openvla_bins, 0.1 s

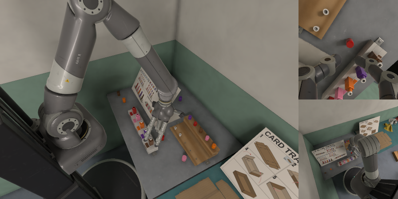R 72 143 853, -1 73 68, -51 58 -63, 25, tips 0 -26 176, 30 122 159, 0 23 178, -30 124 157. Base. Camera 831, -3 -70 -72

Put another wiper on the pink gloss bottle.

145 133 134 128 127 127 41 128 128 128 128 128 128 128 128 128 128 128 128 128 128 128
